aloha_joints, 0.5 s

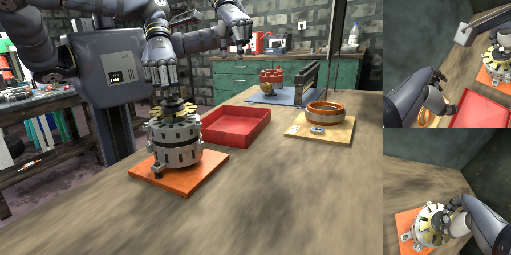R joints 124 15 -108 103 87 -92 117, 513 -39 208, 1 1 -100, 83 -56 0, 27, tips 15 26 125, 24 67 126, 6 68 126, -10 40 66, -21 39 59. L joints 97 50 -64 113 79 -92 46, 511 179 274, 0 0 -100, -97 25 0, 45, tips 15 -6 125, 15 -87 125, 6 -44 74, -10 -40 66, -21 -39 60. Torso joints 609. Camera 1002 -344 345, -75 55 -37, 62 78 -9
[1.687, 0.873, -1.112, 1.965, 1.376, -1.611, 0.798, 0.46, 0.015, -0.006, 0.125, 0.015, -0.087, 0.125, 0.006, -0.044, 0.074, -0.010, -0.040, 0.066, -0.021, -0.039, 0.060, 2.170, 0.256, -1.887, 1.793, 1.525, -1.598, 2.034, 0.28, 0.015, 0.026, 0.125, 0.024, 0.067, 0.126, 0.006, 0.068, 0.126, -0.010, 0.040, 0.066, -0.021, 0.039, 0.059, 0.609]

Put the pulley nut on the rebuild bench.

[1.684, 0.877, -1.112, 1.966, 1.376, -1.607, 0.796, 0.46, 0.015, -0.006, 0.125, 0.015, -0.088, 0.125, 0.006, -0.044, 0.074, -0.010, -0.041, 0.066, -0.021, -0.039, 0.060, 2.177, 0.126, -1.936, 1.628, 1.689, -1.738, 2.286, 0.28, 0.015, 0.026, 0.125, 0.024, 0.067, 0.126, 0.006, 0.069, 0.126, -0.010, 0.041, 0.065, -0.022, 0.039, 0.059, 0.609]
